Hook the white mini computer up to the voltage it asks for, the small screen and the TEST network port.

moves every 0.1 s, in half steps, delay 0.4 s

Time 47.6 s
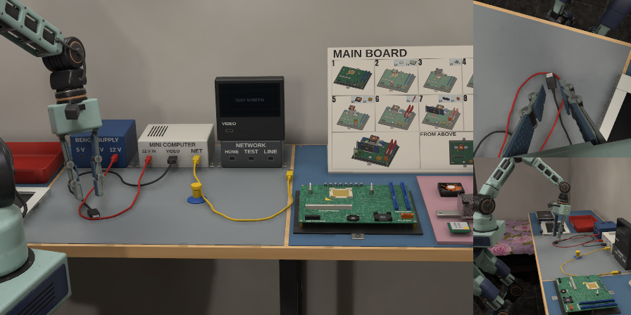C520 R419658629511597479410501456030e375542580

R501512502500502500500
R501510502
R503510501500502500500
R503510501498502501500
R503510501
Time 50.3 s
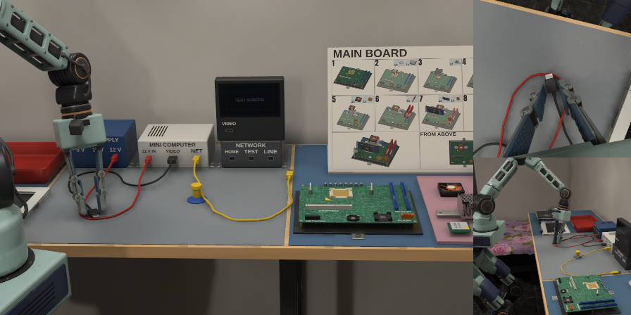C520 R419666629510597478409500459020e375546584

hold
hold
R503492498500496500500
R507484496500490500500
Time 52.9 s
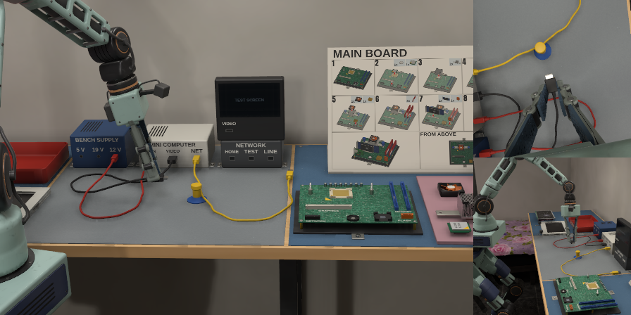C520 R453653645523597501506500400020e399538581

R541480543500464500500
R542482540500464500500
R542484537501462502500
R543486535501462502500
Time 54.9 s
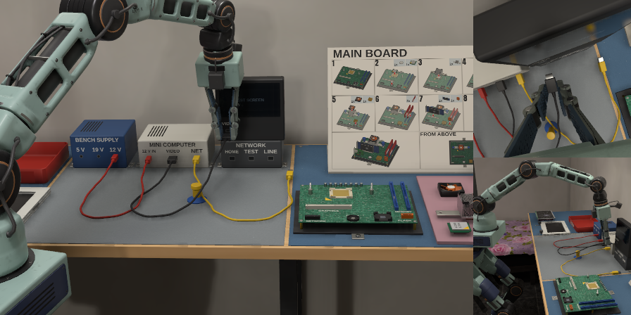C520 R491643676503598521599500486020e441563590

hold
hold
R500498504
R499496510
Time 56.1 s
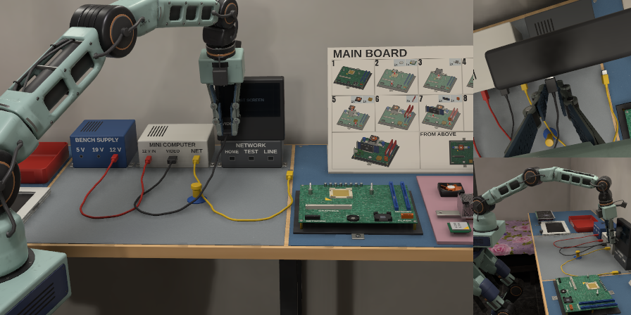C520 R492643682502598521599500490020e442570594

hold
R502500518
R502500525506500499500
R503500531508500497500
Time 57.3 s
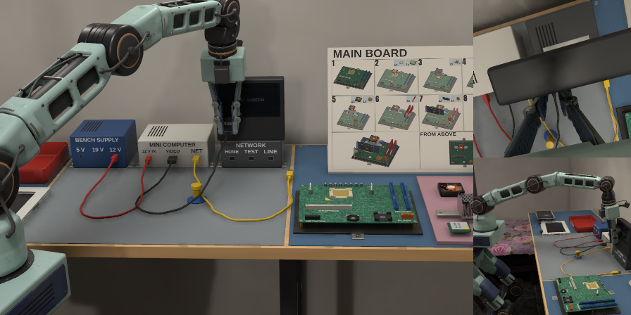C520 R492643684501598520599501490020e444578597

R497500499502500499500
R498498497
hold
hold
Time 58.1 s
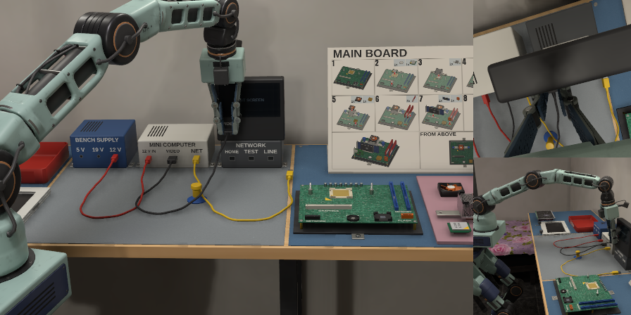C520 R492643684502598522599500490020e443572595

R500500500
hold
hold
hold
R500500500500500500513
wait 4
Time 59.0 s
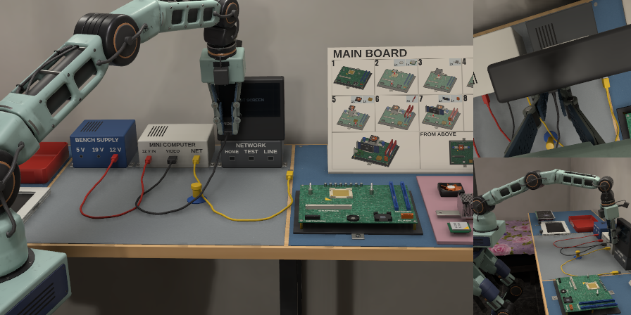C520 R492643684502598522599500490020e443573595

R500488496
R501472487500500500494
R519468478
R546480471504502500500
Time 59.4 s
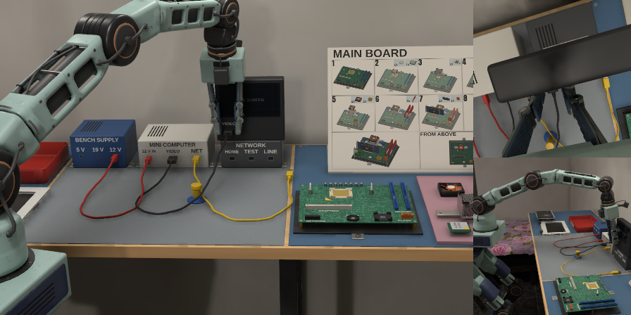C520 R492643684502598522599500490033e443573595

R567508467507504500506
R577530468511504498500
R577550473512504497500
R575560472513504499494
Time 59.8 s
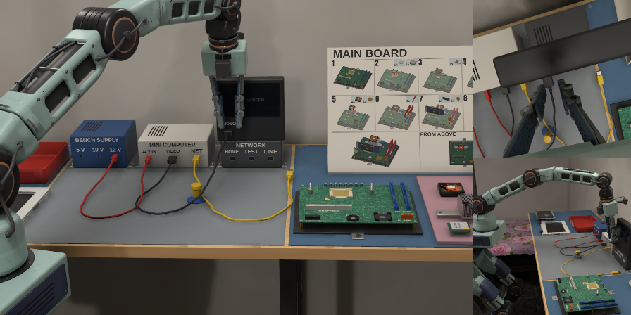C520 R499638679502597524599500489027e444569592

R568562474513504499500
R560554479511504498500
R545542486508502497500
R535532488
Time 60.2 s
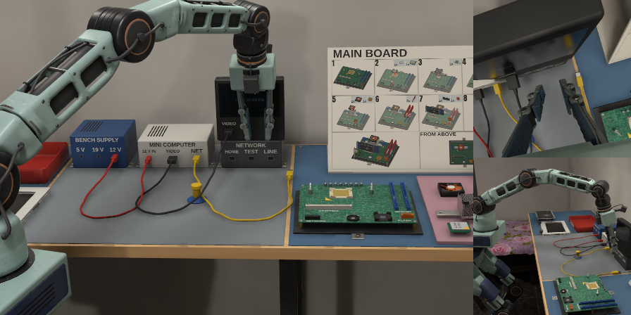C520 R513647673504595531599500486033e453570586

R522520491
hold
R500500500
hold
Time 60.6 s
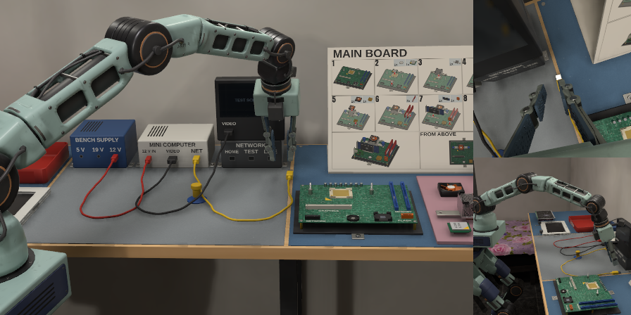C520 R524657669506593536599500484027e459575583

hold
R502508499
R504518500502498499500
R506528499502496499500
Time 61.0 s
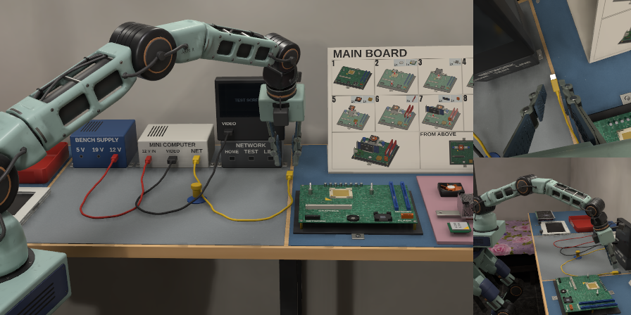C520 R525658669506593537599500484027e460576583

R503532498
R502528499
R500520500
R500512500
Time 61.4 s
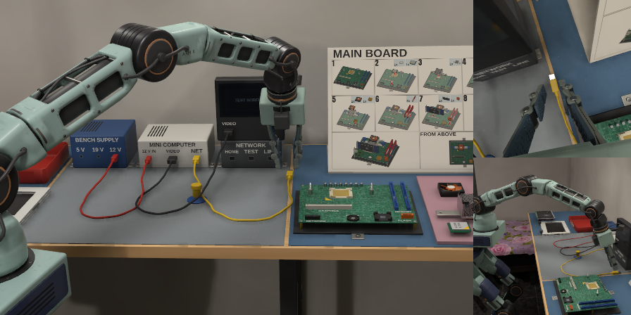C520 R526661669506593537599500486027e460577582

hold
hold
R500500500500498500473
hold
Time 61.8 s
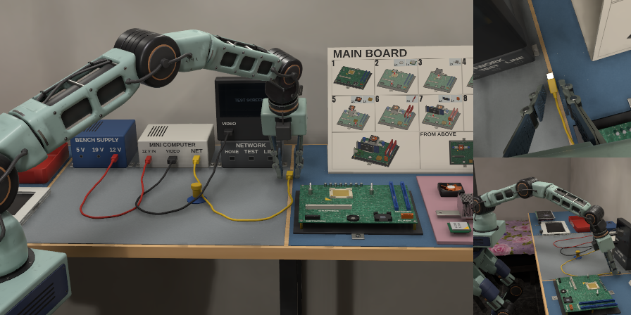C520 R526666669506593537599500486027e461579583

hold
hold
hold
hold
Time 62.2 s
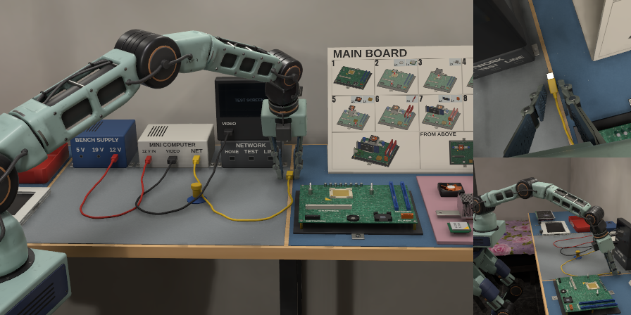C520 R526666669505593537599500487015e461579583

hold
hold
R497484499
R491468501
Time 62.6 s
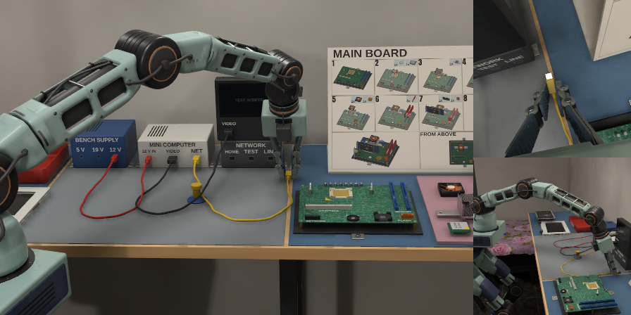C520 R526666669505593537599500487014e461579583

R470462505
R446472508
R426484511500498500500
R419498513499496503500
R428512517499496503500
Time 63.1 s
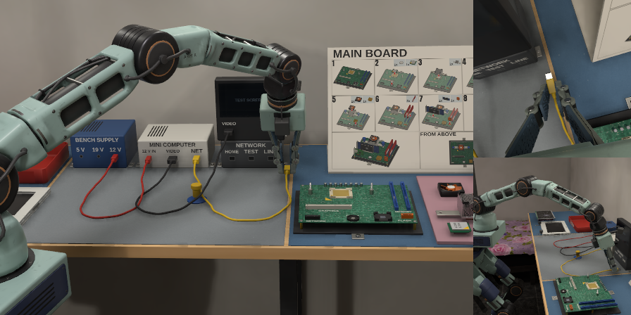C520 R523661669505593538599500487014e459574582

R446518522
R471514525500498500500
R492504524
R500500514
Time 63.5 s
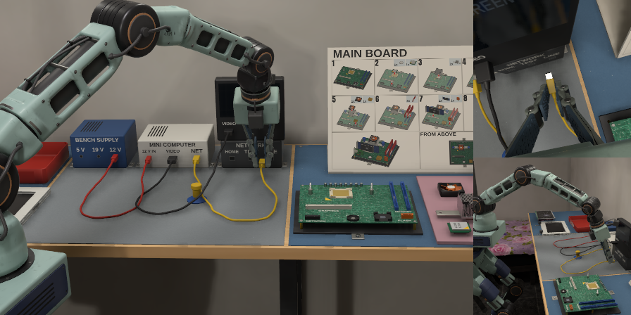C520 R507660672504593538599500489014e452564582

R500500504
hold
hold
R502498503
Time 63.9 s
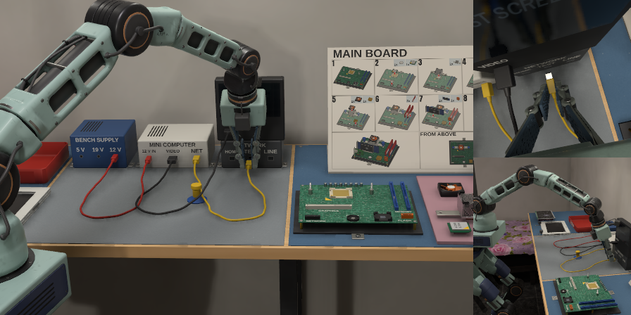C520 R503662677504593537599500489014e450566585

R503496505
R504498507
R503498505
R503500508
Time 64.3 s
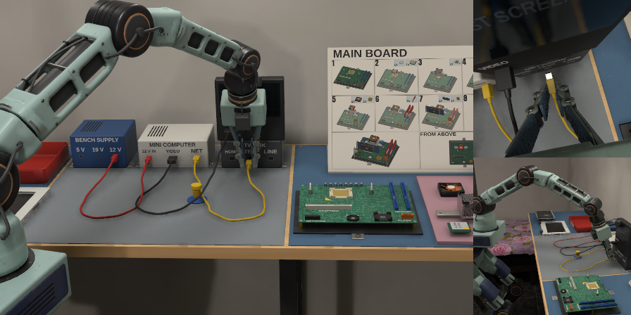C520 R503662677504593538599500490014e450566585

R502500511
R501500513
R502500515
R500498512502500499500
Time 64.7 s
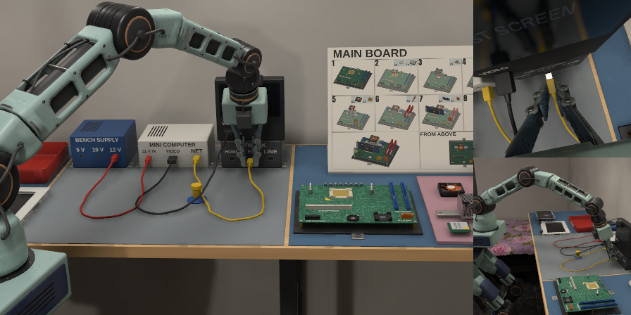C520 R504661678504593538599500490014e451568586

hold
hold
R502498511
R503498517504500500500
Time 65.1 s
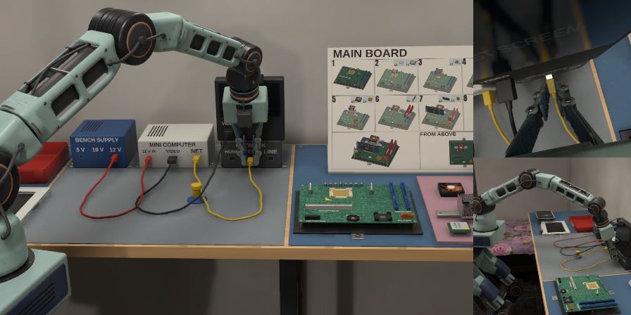C520 R504661680504593537599500490014e451570588

R502498522
R503498527
R505498530506500499500
R504498528
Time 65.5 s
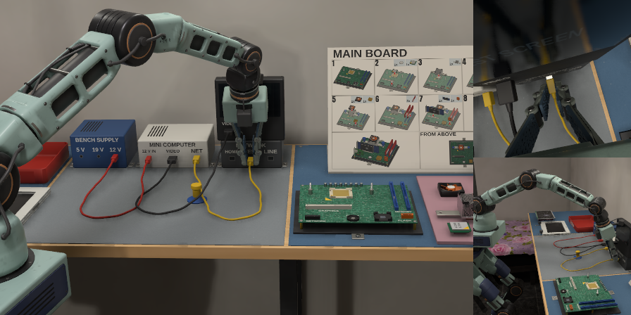C520 R504661681503593537599500490014e451571588

R504498528508500497500
hold
hold
R503498520
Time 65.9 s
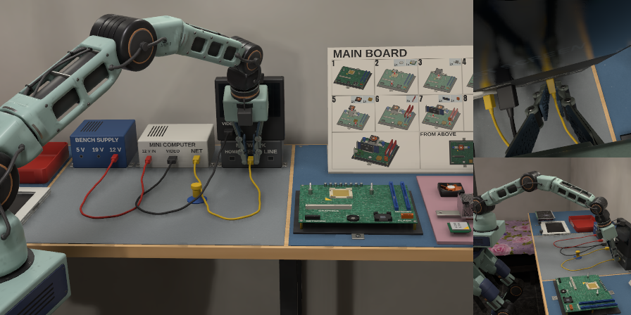C520 R504661682503593537599501490014e451574589

R501498513505500497500
R500498504503500498500
R501498497502500499500
hold
R501498497
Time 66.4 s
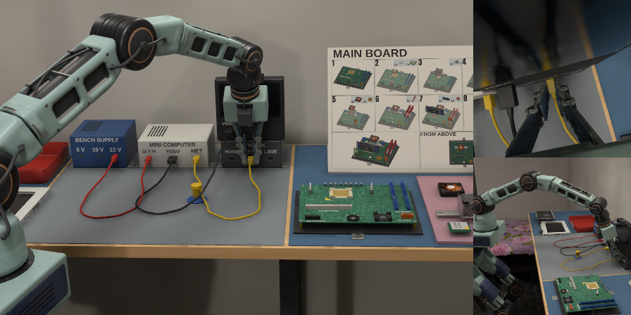C520 R504661682504593537599500490014e451572589

hold
hold
R501498497500500500510
R501498497500500500509
hold
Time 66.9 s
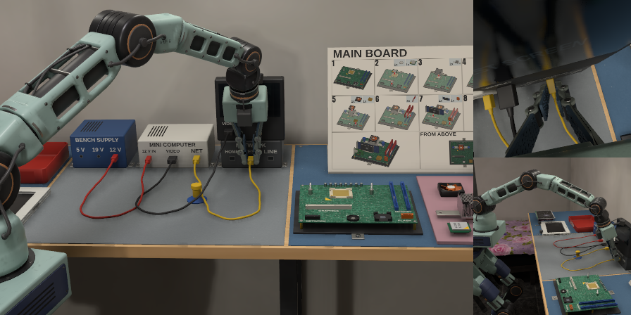C520 R504661682504592538599500490014e451571588

hold
R500492496
R498476489
R498460478
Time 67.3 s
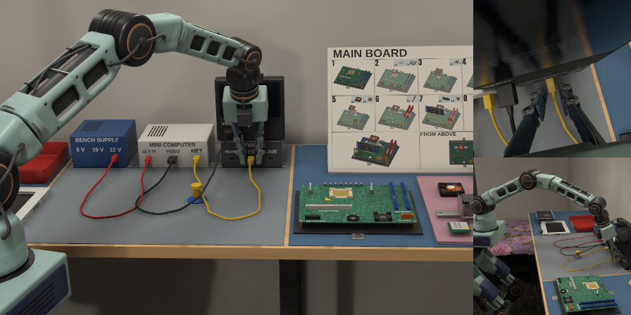C520 R504661681504592538599500490023e451571588

R498448463498500501500
R500442448
R502438435497500502500
R502438428
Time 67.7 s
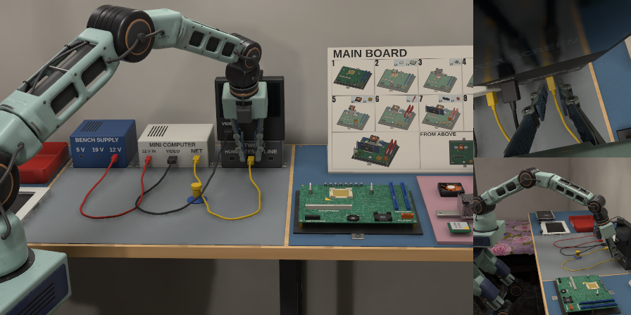C520 R504656679504592538599500490023e450566586

R501438426496500500500
R500440429496500500540
R500446436496500500540
R501456445497500502540
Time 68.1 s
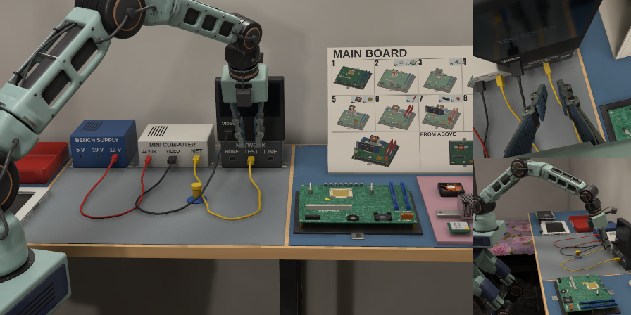C520 R504643666504593537599500490023e447553576

R501466460498500501540
R500480474498500501538
R499490491
hold
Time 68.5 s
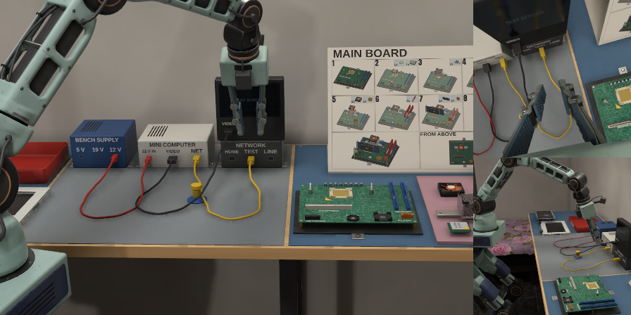C520 R505631652504594535599500490042e443543566

hold
hold
hold
hold
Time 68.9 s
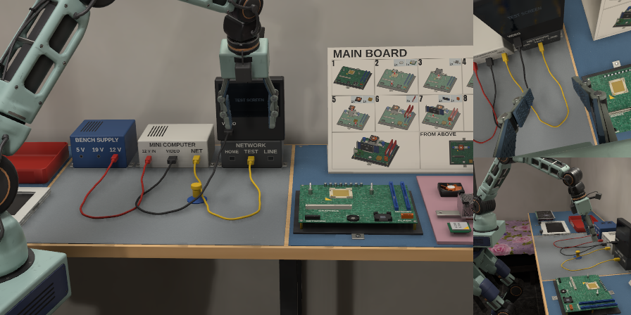C520 R505629649504594535599500490080e442541564

hold
hold
hold
hold
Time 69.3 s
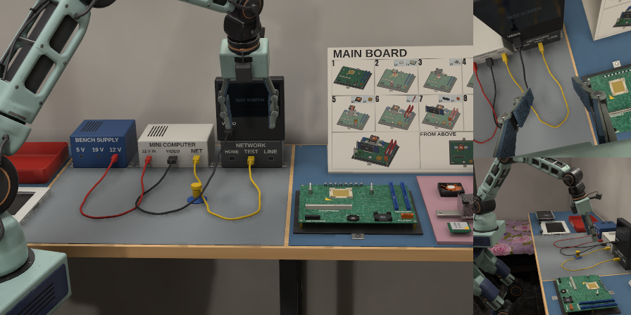C520 R505629649504594534599500490079e442541564

hold
hold
hold
hold
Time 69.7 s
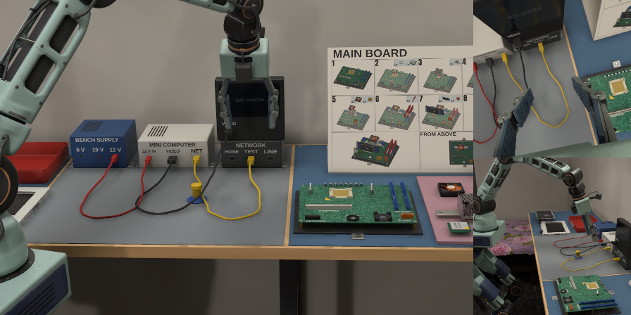C520 R505629649504594534599500490079e442541564

done
